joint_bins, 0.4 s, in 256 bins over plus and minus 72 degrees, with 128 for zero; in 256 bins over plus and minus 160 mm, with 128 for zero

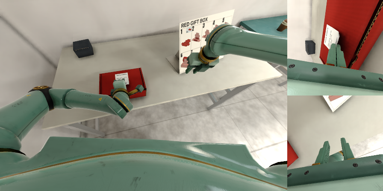R joints 95 53 -95 113 99 -91 88, 505 -236 153, 27 1 -96, 3 -100 -1, 30. L joints 58 31 -92 131 52 -145 66, 432 128 110, 81 19 -56, -54 -13 -83, 0. Torso joints 319. Base. Camera 139 2 536, 48 2 -88, 4 -100 0

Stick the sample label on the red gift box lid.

128 128 128 128 128 128 128 70 129 129 130 127 132 133 125 0 128 128 128 128
